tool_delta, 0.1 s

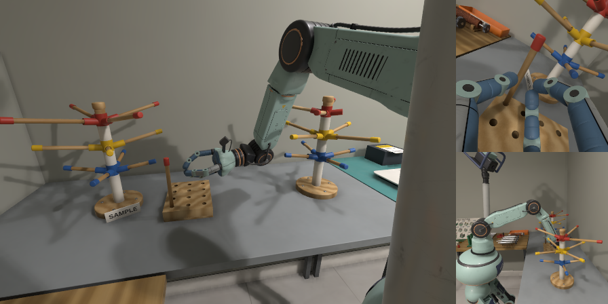R -127 256 580, -93 10 -35, -34 5 94, 16, tips 0 -28 147, 8 5 146, -8 5 146. Base. Camera 401, -1 33 95, 100 2 0

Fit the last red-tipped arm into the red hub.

R488497509497506493501i501501500m501501500 B500500500
